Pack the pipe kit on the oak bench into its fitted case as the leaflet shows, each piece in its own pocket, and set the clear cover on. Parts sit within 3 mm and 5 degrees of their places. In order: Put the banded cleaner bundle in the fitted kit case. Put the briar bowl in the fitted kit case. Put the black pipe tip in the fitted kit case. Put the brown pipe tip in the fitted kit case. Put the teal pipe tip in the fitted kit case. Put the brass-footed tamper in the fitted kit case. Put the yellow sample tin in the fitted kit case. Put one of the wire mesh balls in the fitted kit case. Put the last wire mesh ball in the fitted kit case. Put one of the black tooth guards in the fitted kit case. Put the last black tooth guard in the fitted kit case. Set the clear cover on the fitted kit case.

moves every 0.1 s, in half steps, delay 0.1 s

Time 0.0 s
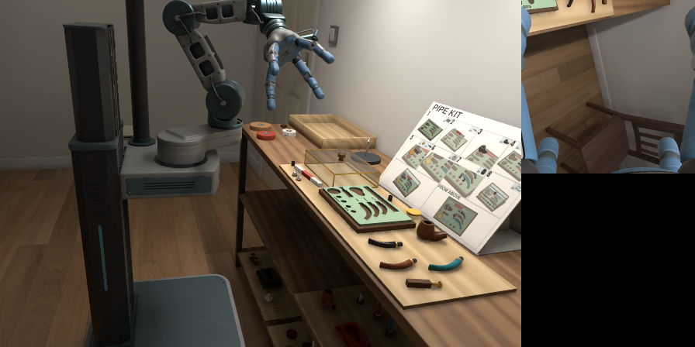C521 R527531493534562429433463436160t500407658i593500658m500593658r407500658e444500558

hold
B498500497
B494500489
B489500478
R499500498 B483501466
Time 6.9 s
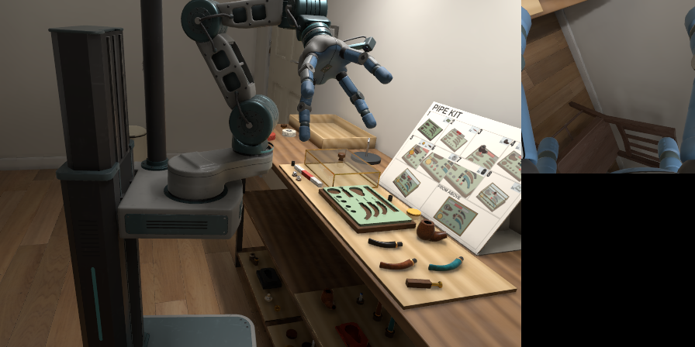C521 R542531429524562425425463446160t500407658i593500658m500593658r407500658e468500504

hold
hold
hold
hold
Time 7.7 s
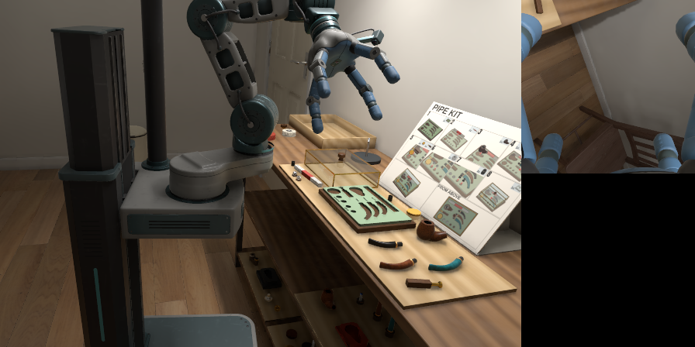C521 R549529434527568432427469439147t500418658i583500658m500583658r417500658e472498504

R585466567541488493500t500507500i493500500m500493500r507500500
R588464570542486492500t500506500i490500501m500490501r510500501
R587466568542486492500i497500500m500497500r503500500
R587466568542486492500t500507501i491500501m500491501r509500501
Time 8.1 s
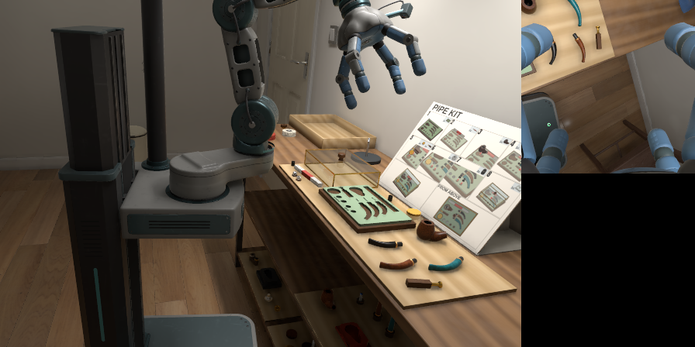C521 R567523449536583457431493428128t500427658i573500658m500573658r427500658e487493501

R588464570544486491500t500516500i478500500m500478500r522500500
R587466566542486492500t500502500i497500500m500496500r504500500
R575468561538488492500t500494499i507500499m500507499r493500499
R563470553533490490500
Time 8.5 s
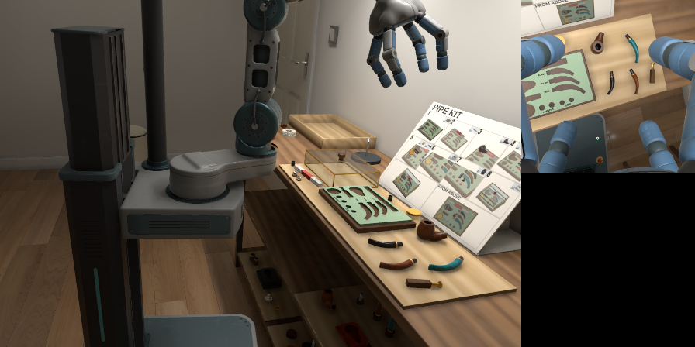C521 R585517464543590487438518423108t500435658i562500659m500562659r438500659e504491496

R551474541525492491500i507500499
R539482529519494494500
R519488518512496497500
R506494504
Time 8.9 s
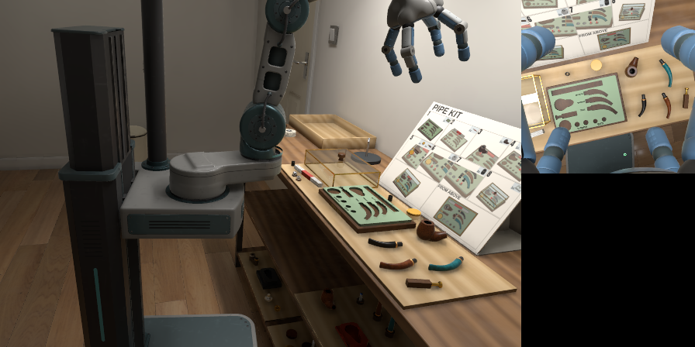C521 R595512473547588503443533425124t500428657i572500658m500572658r428500658e516492490

hold
hold
R479502522493480499500t500506500i495500500m500495500r505500500
R455506546483458501500t500512500i489500500m500489500r511500500e450494507
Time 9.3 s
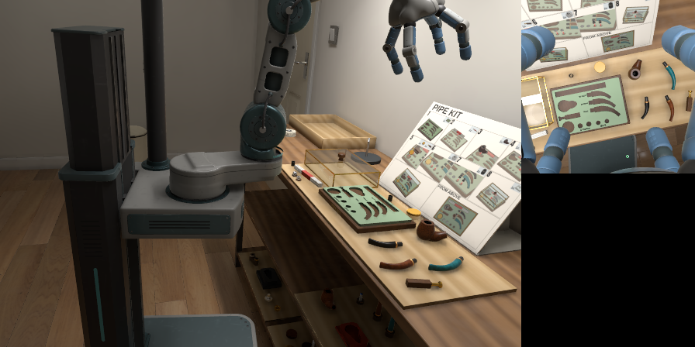C521 R594512473547588505445534424124t500429657i572500658m500572658r428500658e517492489

R431508572474440501500t500512500i489500500e422496513
R418512587470426500500t500512500i489500500m500489500r511500500e405502518
R413514596469418499500t500512500i489500500m500489500r511500500e397508520
R410514597469416499500t500505500i489500500m500489500r511500500
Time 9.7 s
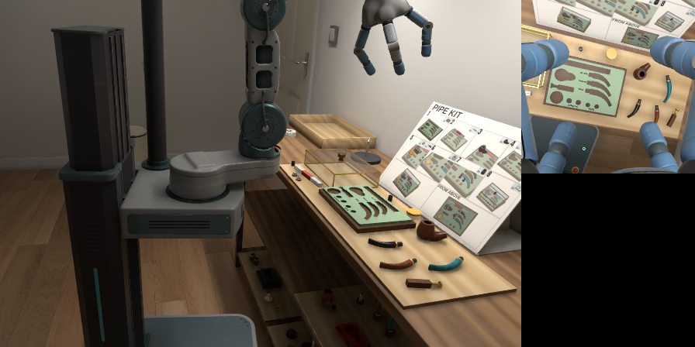C521 R579514490545589509488516402097t500444657i559500658m500560658r440500658e502491492

R411514595470416496500t500504500i495500500m500495500r505500500
R411512595472416495500t500502500i495500500m500495500r505500500
R411512595473416494500t500505499i494500499m500494499r506500499
R412512596473416494500t500501500i499500500m500499500r501500500
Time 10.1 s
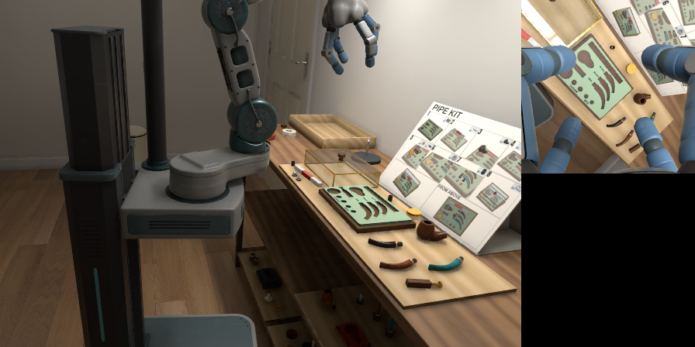C521 R560517510540590515549493413082t500450657i551500658m500551658r449500658e481494496

R410512597474416492500i499500500m500499500r501500500
R411512595475418489500
R417510585480424489500
R429508576483432490500
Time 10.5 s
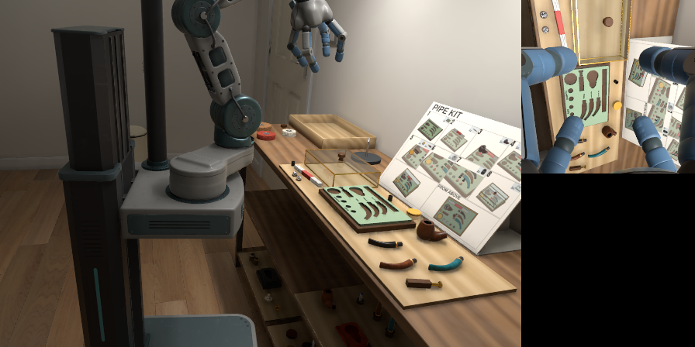C521 R541520531536591521588475460080t500451657i549500658m500549658r451500658e464497498

R447506559488448492500
R461504541491462495500
R479502522497480497500
R492500508500494500500
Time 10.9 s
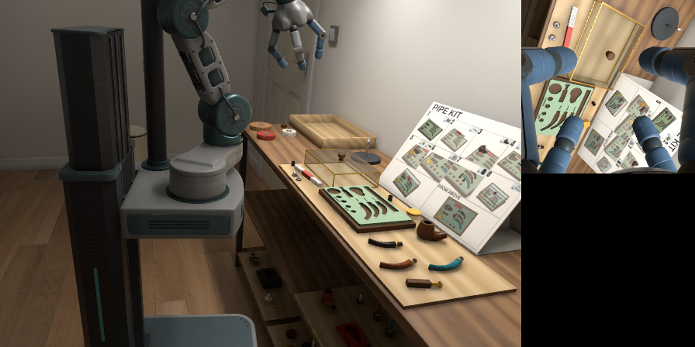C521 R531521542533591524594467495080t500451657i549500658m500549658r451500658e456498497

hold
hold
R529504502501498497500t500506500i494500500m500494500r506500500
R558510507501496493500t500512500i488500500m500487500r513500500
